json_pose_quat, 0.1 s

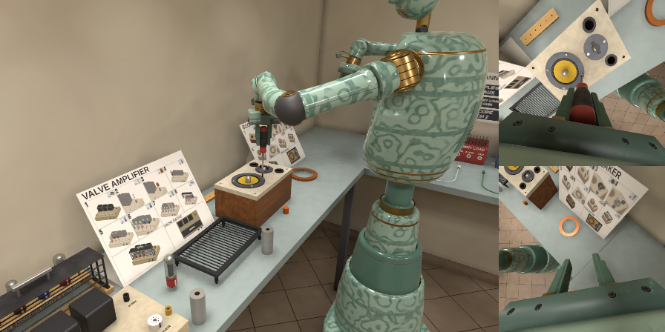R 405 -390 394, 24 38 -89, 83 -55 -1, 40. L 456 250 295, 0 0 -100, -75 -66 0, 29. Base. Camera -181 1318 735, 50 -77 -40, -84 -55 0
{"right": {"position": [0.405, -0.390, 0.394], "rotation": [0.113, -0.859, -0.458, -0.200], "gripper": 0.040}, "left": {"position": [0.456, 0.250, 0.295], "rotation": [0.001, 0.910, -0.415, 0.002], "gripper": 0.029}, "base": [0.000, 0.000, 0.000]}

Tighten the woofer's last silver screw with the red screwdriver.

{"right": {"position": [0.404, -0.390, 0.394]}, "left": {"position": [0.456, 0.250, 0.299], "rotation": [-0.001, 0.958, -0.287, 0.004], "gripper": 0.000}}
